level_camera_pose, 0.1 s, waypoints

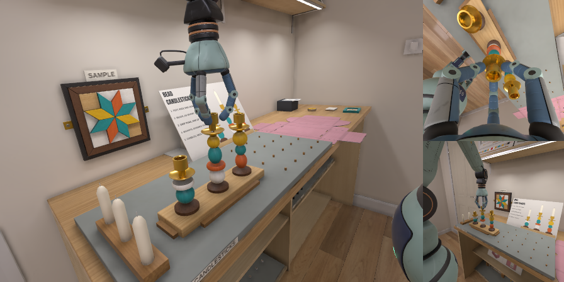R -8 89 452, 0 100 -1, 29 1 96, 34, tips 0 -25 146, 21 12 146, -21 13 146. Base. Camera 1109, -3 31 95, 100 9 0
R498522363500600499529501596034t500500500i500500500m500500500 B500500500

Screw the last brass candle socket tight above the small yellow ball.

R498522363500600500458500591034i499500500 B500501500
